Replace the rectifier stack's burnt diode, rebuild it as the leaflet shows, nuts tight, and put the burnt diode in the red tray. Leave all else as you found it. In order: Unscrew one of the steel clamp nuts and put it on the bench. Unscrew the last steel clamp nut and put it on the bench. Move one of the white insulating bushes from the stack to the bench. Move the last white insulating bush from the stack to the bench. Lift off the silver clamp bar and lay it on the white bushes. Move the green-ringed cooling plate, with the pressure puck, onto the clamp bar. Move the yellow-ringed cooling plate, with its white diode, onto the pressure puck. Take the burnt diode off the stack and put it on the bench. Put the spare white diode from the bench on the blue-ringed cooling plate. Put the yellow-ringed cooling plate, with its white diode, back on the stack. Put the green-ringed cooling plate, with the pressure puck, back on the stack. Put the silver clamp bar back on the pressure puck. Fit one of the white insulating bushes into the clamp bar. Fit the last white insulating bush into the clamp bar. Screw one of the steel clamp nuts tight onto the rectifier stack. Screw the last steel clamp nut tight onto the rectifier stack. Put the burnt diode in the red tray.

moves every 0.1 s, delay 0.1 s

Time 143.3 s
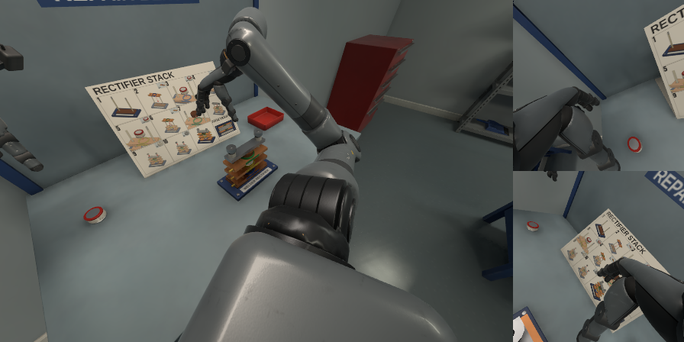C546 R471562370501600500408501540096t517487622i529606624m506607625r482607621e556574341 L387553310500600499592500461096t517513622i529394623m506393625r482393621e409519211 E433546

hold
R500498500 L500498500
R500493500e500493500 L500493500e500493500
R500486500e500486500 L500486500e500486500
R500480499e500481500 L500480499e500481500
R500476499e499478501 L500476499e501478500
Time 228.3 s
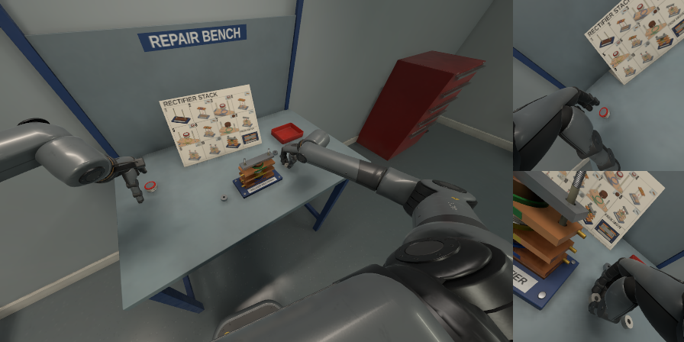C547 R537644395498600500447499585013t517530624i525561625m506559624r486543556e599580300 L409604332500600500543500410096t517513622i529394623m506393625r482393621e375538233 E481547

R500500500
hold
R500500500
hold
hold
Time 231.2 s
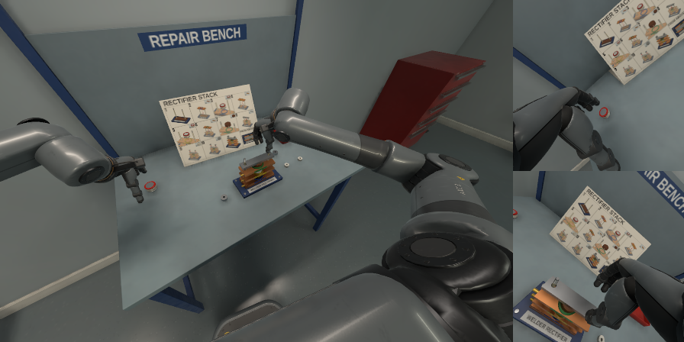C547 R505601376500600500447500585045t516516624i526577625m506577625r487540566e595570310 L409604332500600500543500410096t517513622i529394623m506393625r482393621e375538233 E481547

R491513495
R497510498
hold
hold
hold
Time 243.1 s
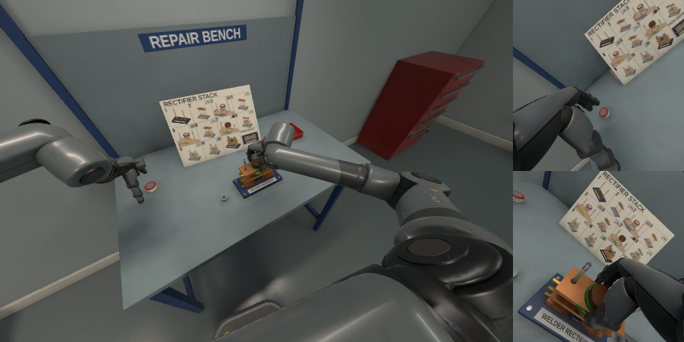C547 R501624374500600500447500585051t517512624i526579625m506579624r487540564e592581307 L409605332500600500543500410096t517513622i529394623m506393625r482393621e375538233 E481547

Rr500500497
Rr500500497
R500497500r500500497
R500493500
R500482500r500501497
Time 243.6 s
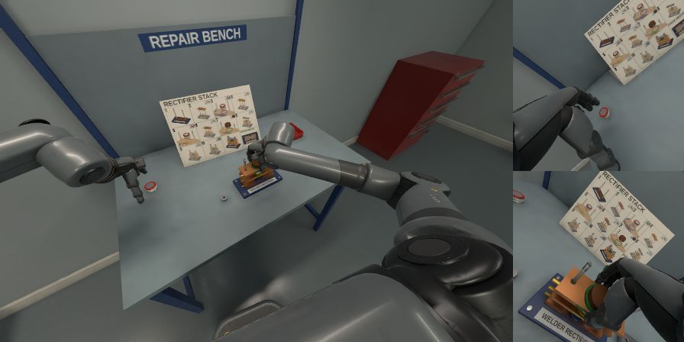C547 R501623373501600500447501585050t517512624i526579625m506579625r487540560e592581307 L409605332500600500543500410096t517513622i529394623m506393625r482393621e375538233 E481547

R499469500
R499459499
R500455498r500501499e501480509
R501462499
R504474502
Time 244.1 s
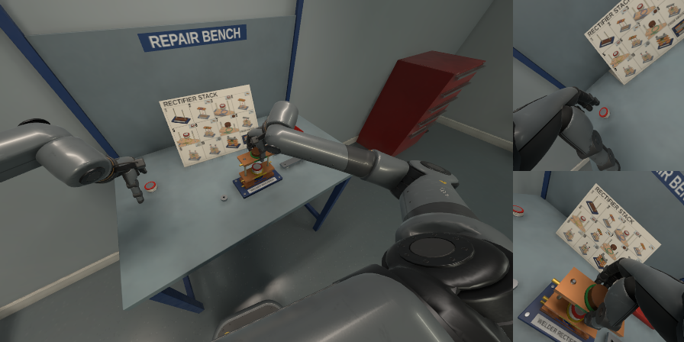C547 R501605374500600500447500585050t517512624i526578625m506578625r487542557e593573310 L409604332500600500543500410096t517513622i529394623m506393625r482393621e375538233 E481547

R511486506
R521493512
R531497518
R540497523
R545497526500501500500
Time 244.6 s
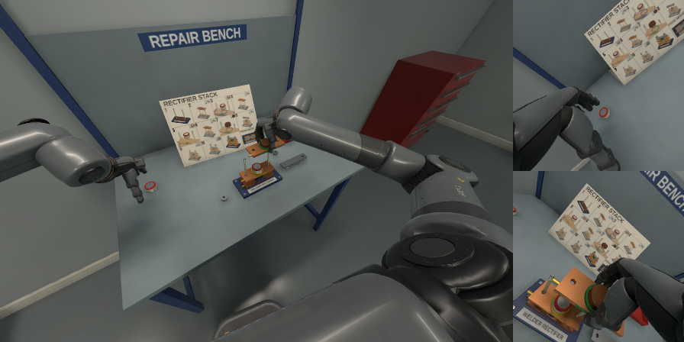C547 R511602380500600500447500585050t517512624i526578625m506578625r487542557e596570308 L409604332500600500543500410096t517513622i529394623m506393625r482393621e375538233 E481547

R546497527
R546497527
R545497526
R540501523501501499500
R533506519e503495498
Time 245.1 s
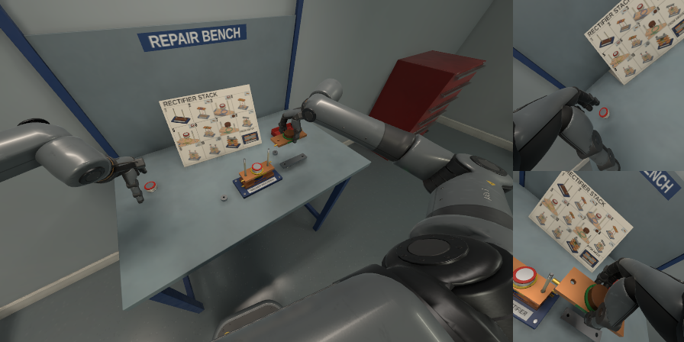C547 R536602395500600500448500585050t517512624i526578625m506578625r487542557e603565303 L409604332500600500543500410096t517513622i529394623m506393625r482393621e375538233 E481547

R524514514
R516522509
R508535504
R503544501
R500548500
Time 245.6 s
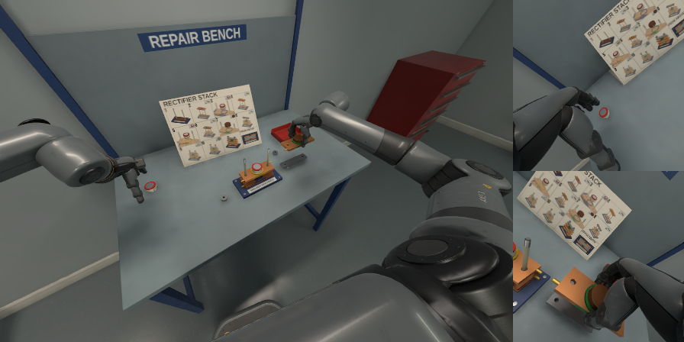C547 R545616401501600500448500585050t517512624i526578625m506578625r487542557e603567302 L409604332500600500543500410096t517513622i529394623m506393625r482393621e375538233 E481547

R500546499
R500537499
R499526499
R499511499
hold
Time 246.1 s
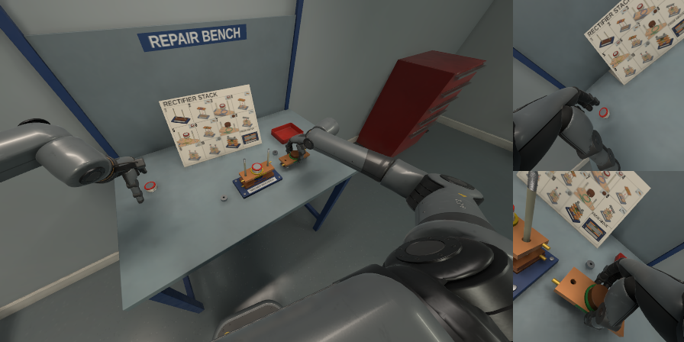C547 R545637400501600500448501585050t517512624i526578625m506578625r487542557e600578301 L409604332500600500543500410096t517513622i529394623m506393625r482393621e375538233 E481547

R500497499
hold
hold
R499499499
R500501499501501500500
R500502499
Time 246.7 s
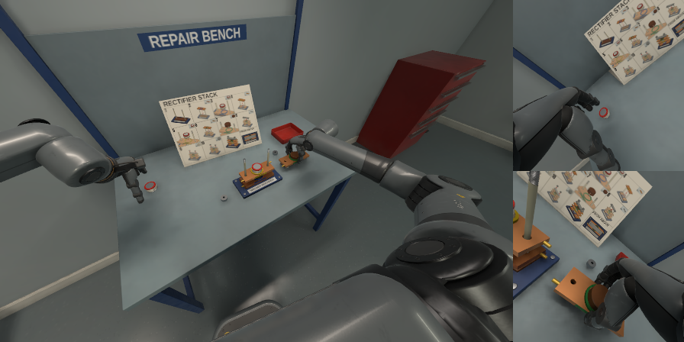C547 R545638400501600501448500585050t517512624i526578625m506578625r487542557e600578301 L409604332500600500543500410096t517513622i529394623m506393625r482393621e375538233 E481547

R500502499
R500502499
R500502499
R499501499
R500497499
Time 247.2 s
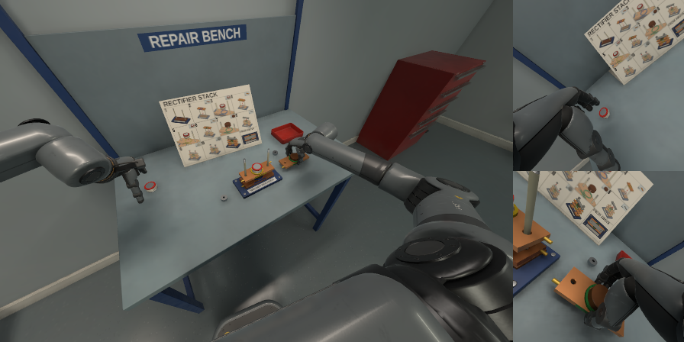C547 R546640401501600501449500586050t517512624i526578625m506578625r487542557e599579301 L409604332500600500543500410096t517513622i529394623m506393625r482393621e375538233 E481547

Rt505533493r500501499
hold
hold
hold
hold
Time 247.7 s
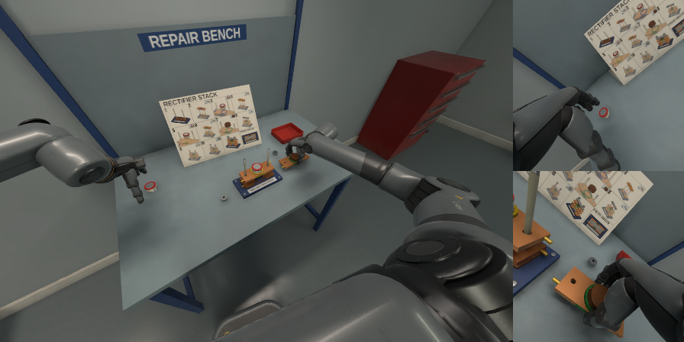C547 R546640400501600501449500586050t518512624i526578625m506578625r486543556e599579301 L409604332500600500543500410096t517513622i529394623m506393625r482393621e375538233 E481547

hold
R499500500t501517498i499491499m500492498
Rt499500500i500500501m500499500
Rt500499500i500501500m500501500
R500499499t500499500i500502500m500502500
R500499499t500499500m500502500
R500497499t500498500i500503500m500503500
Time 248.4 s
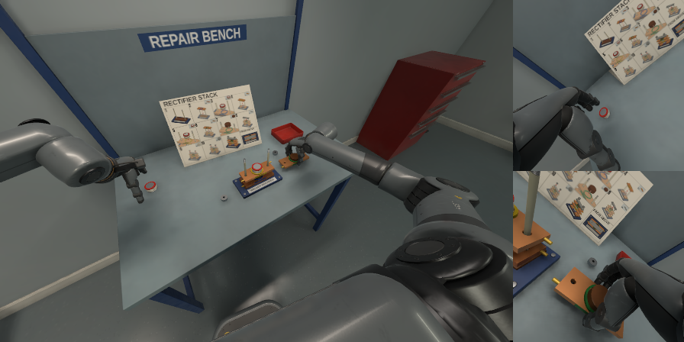C547 R545640401501600501449499586055t518509624i527581625m506580625r486543556e599579301 L409604332500600500543500410096t517513622i529394623m506393625r482393621e375538233 E481547

R500486499t500495500i501507500m500507500r500498504
R500473499t500497500i501506500r500497506
R500460499t499499500r500498508
R497452497
R492449494r500500504
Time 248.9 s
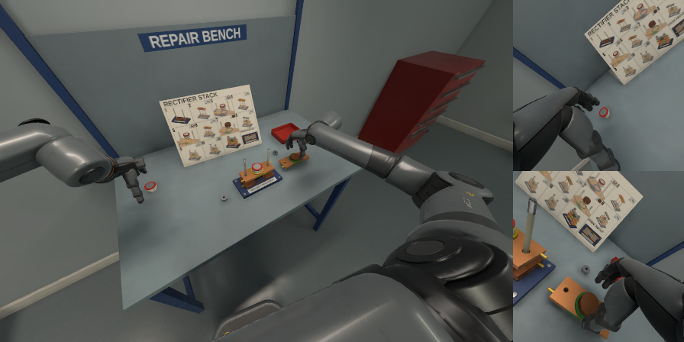C547 R545626400501600502449499586065t517506624i527587625m506587625r487540563e601575301 L409604332500600500543500410096t517513622i529394623m506393625r482393621e375538233 E481547

R485451491
R477458486r500500502
R470468482t500501500
R463477478
R457486474499499500500
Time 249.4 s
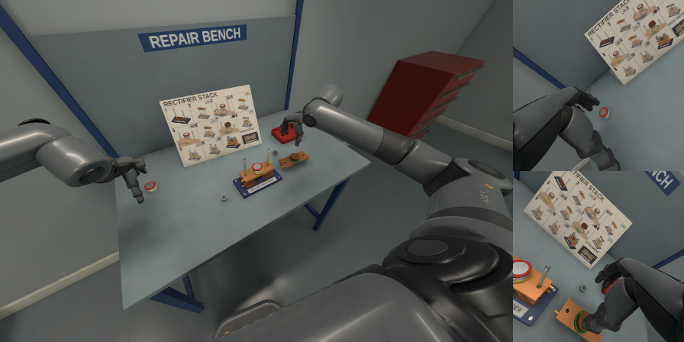C547 R532603392501600502449499586065t517506624i527587625m506587625r487540567e603567303 L409604332500600500543500410096t517513622i529394623m506393625r482393621e375538233 E481547

R453494472499499501500
R453499472
R455501474e486507511
R459504476e484509511
R468511481499499500500
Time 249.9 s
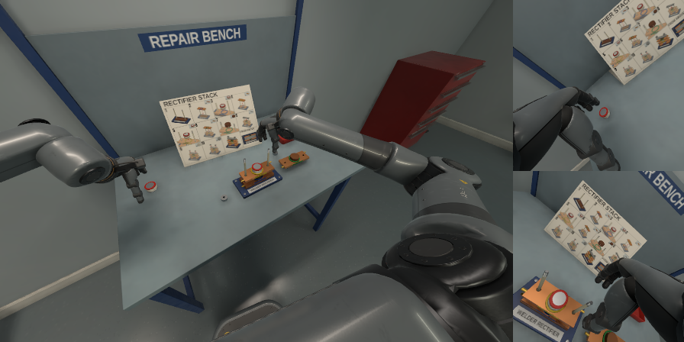C547 R508603378501600501448499586065t517506624i527587625m506587625r487540567e596571309 L409604332500600500543500410096t517513622i529394623m506393625r482393621e375538233 E481547

R476520486
R486530492
R494537496500500501500
R498536499
R499528500
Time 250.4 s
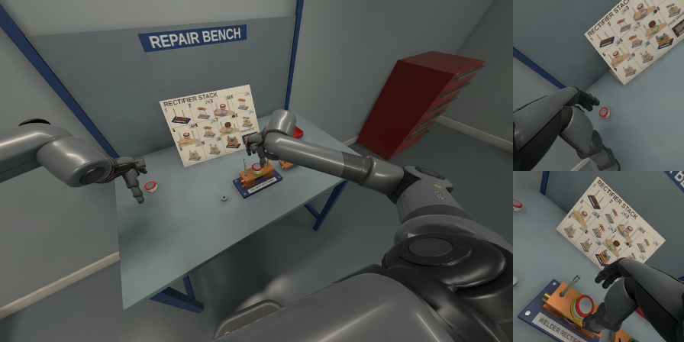C547 R500616374500600500448500585065t517506624i527587625m506587625r487540567e592578308 L409605332500600500543500410096t517513622i529394623m506393625r482393621e375538233 E481547

R500516500
hold
hold
hold
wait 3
R500510499500499500500t500503500i500496500m500495500
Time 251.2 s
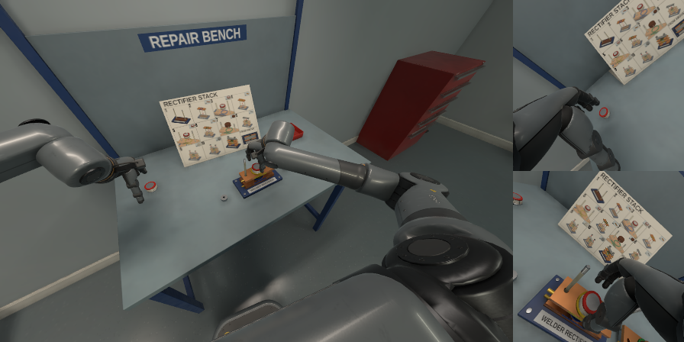C547 R500622374500600500448500585065t517506624i527587625m506587625r487540567e591582307 L409605332500600500543500410096t517513622i529394623m506393625r482393621e375538233 E481547

R501520499
R501524499t500503500m500495500
R501521501t500503500i500496500m500495500
R501513500t500503500i500496500m500495500
Rt500499500i500496500m500494500
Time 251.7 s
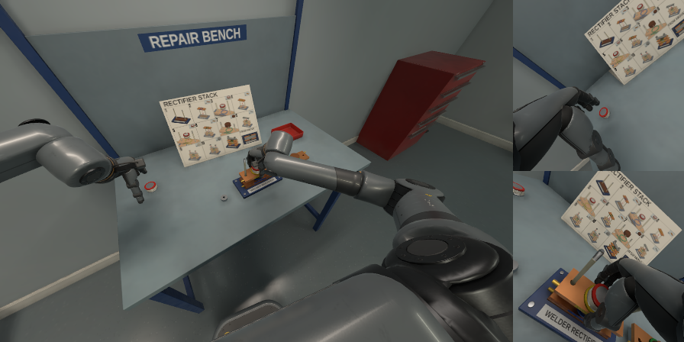C547 R501632374500600500447500585055t517510624i527582625m506581625r487540567e591585305 L409604332500600500543500410096t517513622i529394623m506393625r482393621e375538233 E481547

Rt500498500i500495500m500500499
Rt500506500i500497500m500497499
Rt501519498i499492499m500491498r500500497
Rt502530494i499486497m500485496
Rt502531494i499484497m500484496r500500497
Rt503532493i499482497m500481495r500500497
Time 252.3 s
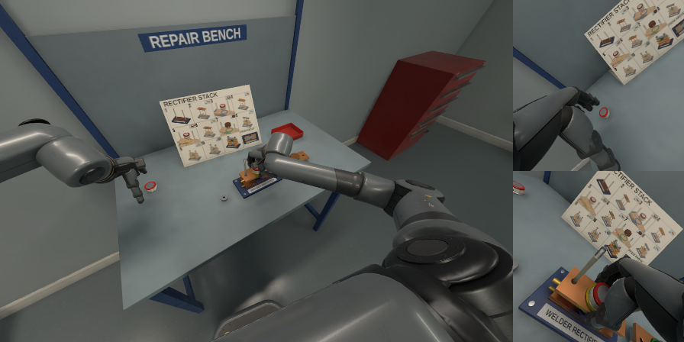C547 R501632373500600500447500585050t517513624i526579625m506579624r487540564e591586305 L409605332500600500543500410096t517513622i529394623m506393625r482393621e375538233 E481547

R500499500r500500497
R500497500r500500497
R500492500r500500497
R500481500
R500468500r500501498
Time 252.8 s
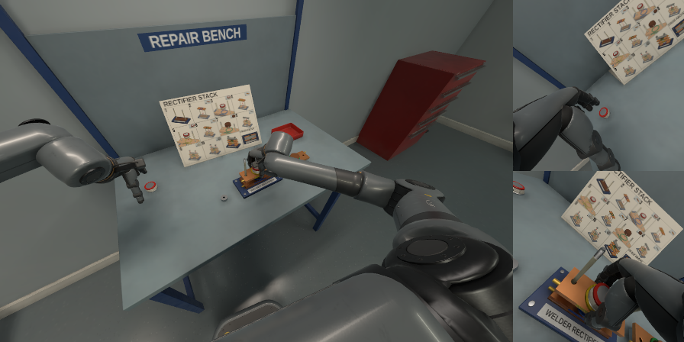C547 R501631373500600500447500585050t517512624i526579625m506579625r487540559e591585305 L409605332500600500543500410096t517513622i529394623m506393625r482393621e375538233 E481547

R500454499e504479509
R500444498
R500446498r500501498
R500455499
R503470501
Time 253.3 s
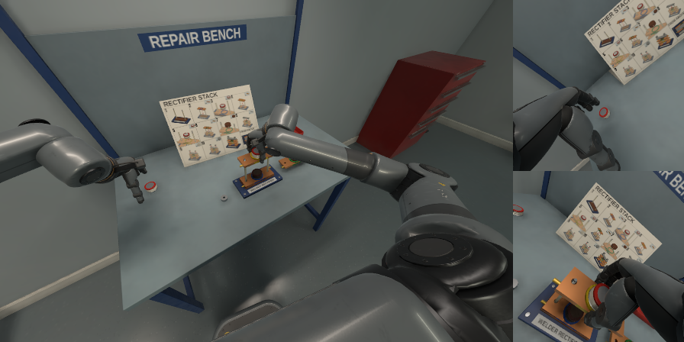C547 R501608373500600500447500585050t517512624i526578625m506578625r487542557e593576309 L409605332500600500543500410096t517513622i529394623m506393625r482393621e375538233 E481547

R508481503
R518491509
R528495516
R537497522
R544497525
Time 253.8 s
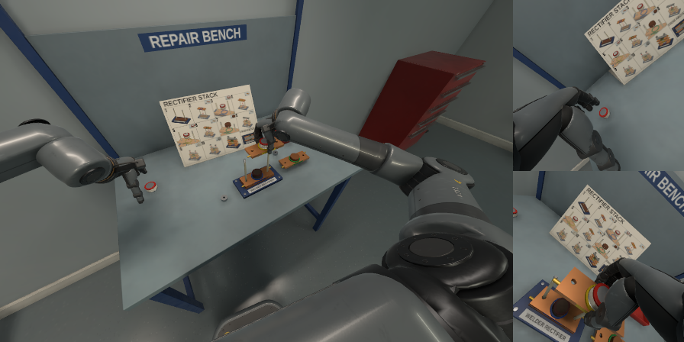C547 R510602379500600500447500585050t517512624i526578625m506578625r487542556e596571308 L409605332500600500543500410096t517513622i529394623m506393625r482393621e375538233 E481547

R547497526
R547496527
R545497526501501500500
R543498525e507489496
R536504520500501499500
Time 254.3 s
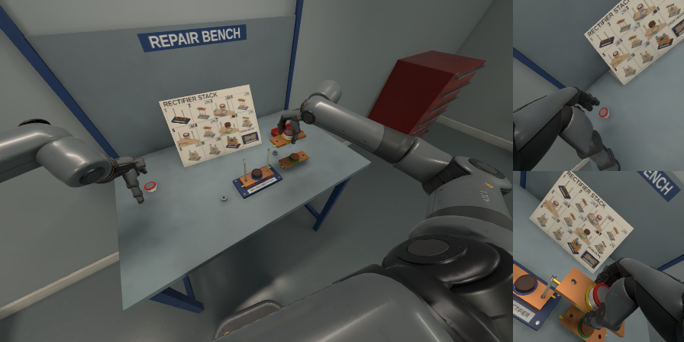C547 R534602393499600500448499585050t517512624i526578625m506578625r487542556e603566303 L409605332500600500543500410096t517513622i529394623m506393625r482393621e375538233 E481547

R527510515
R517523509
R510532505
R504541502
R501543501
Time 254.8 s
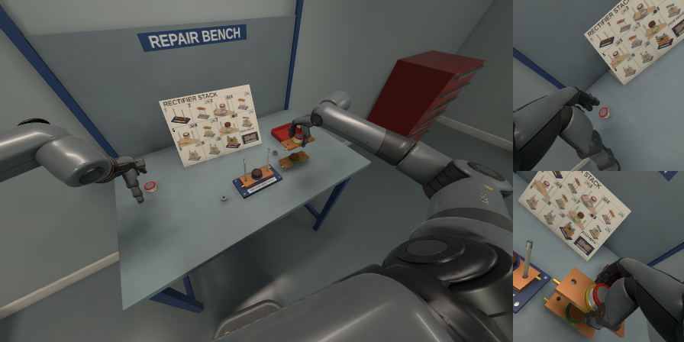C547 R546615400500600500448500585050t517512624i526578625m506578625r487542556e603568302 L409604332500600500543500410096t517513622i529394623m506393625r482393621e375538233 E481547

R499537499
R500526499
R500512498
hold
hold
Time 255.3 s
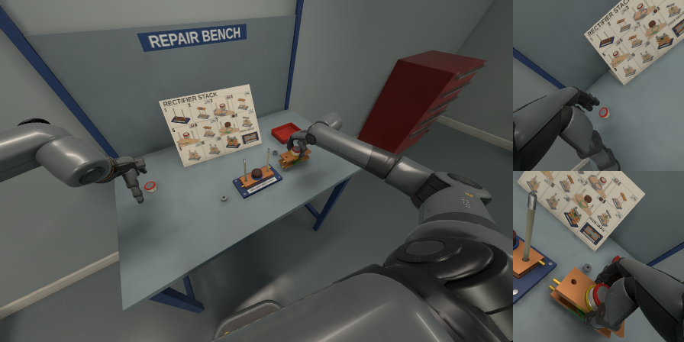C547 R546631400500600500448500585050t517512624i526578625m506578625r487542556e601575301 L409604332500600500543500410096t517513622i529394623m506393625r482393621e375538233 E481547

hold
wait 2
R499497500
R499499500501500499500
R499501499502500499500
R499502499
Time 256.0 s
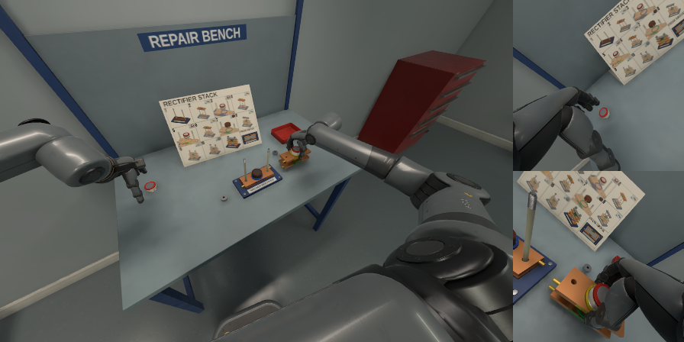C547 R545631400501600501448500585050t517512624i526578625m506578625r487542556e601576301 L409604332500600500543500410096t517513622i529394623m506393625r482393621e375538233 E481547

R500501500
R500501500
R500501499
R500497499
hold
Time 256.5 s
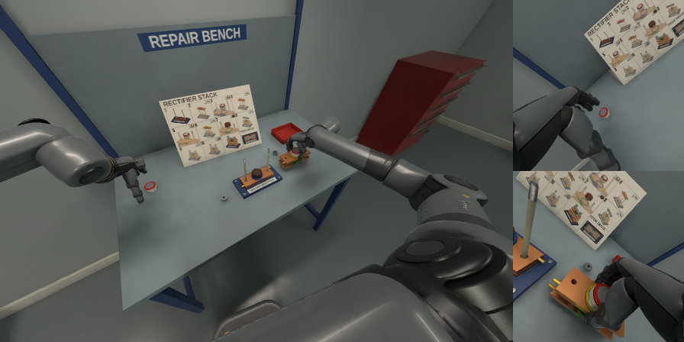C547 R546633401501600502448499585050t517512624i526578625m506578625r487542556e601577301 L409604332500600500543500410096t517513622i529394623m506393625r482393621e375538233 E481547

R499497499
hold
R500497499
hold
R500499499t502530494i499485497m500484495r500501500
Rt501514498i500493499m500493498
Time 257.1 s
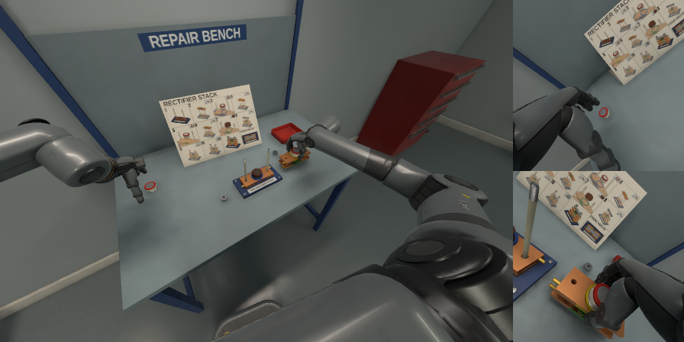C547 R546633401501600502448499585050t517512624i526578625m506578625r486542556e601577301 L409604332500600500543500410096t517513622i529394623m506393625r482393621e375538233 E481547

R500500499t500499500i500501500m500500501r500499500
Rm500501500r500499500
R500499499t500499500i500502500m500502500
R500499499t500499500i500502500m500502499
R500498499t500497500i500504500m500504500
R500490499t500496500i500505500m500505500r500499505
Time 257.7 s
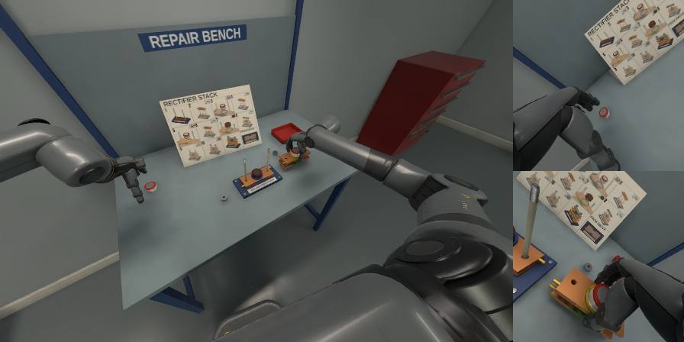C547 R545633401501600502448499585056t517509624i527581625m506581625r487542556e601577301 L409604332500600500543500410096t517513622i529394623m506393625r482393621e375538233 E481547

R500478499t500498500m500504500r500500506
R497465498t500501500r500500507
R494456496r500499505
R488455491r500499504
R480457488
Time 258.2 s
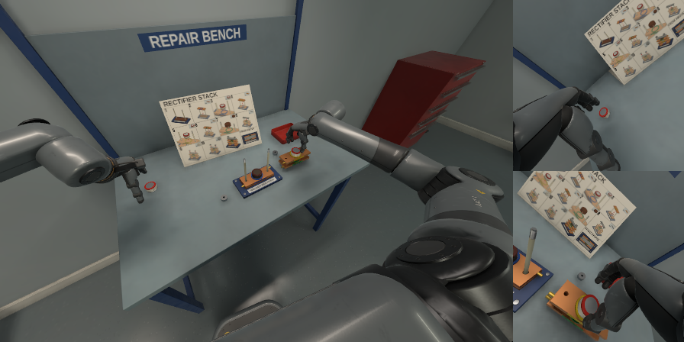C547 R544617399501600502448499585062t517507624i527586625m506586625r487541565e603571301 L409604332500600500543500410096t517513622i529394623m506393625r482393621e375538233 E481547

R472466483
R466475479499500500500r500500501
R460484476499499500500
R456492474
R455497473499500501500
